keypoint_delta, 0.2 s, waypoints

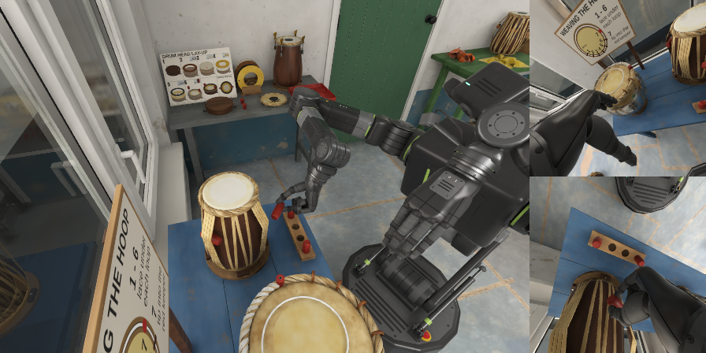R 44 622 561, -89 45 -9, 46 88 -13, 8, tips 15 30 124, 15 62 125, 6 44 65, -10 41 58, -21 41 52. L 271 433 324, 0 100 0, 84 0 54, 96, tips 15 12 123, 21 -106 124, 4 -106 125, -13 -107 122, -28 -104 102. Base. Camera 802, -1 67 74, 100 2 0

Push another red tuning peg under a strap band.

R501505488492473510479461513t501508498i501494498m500500500r500500500l501499500 L500500500 B500500500
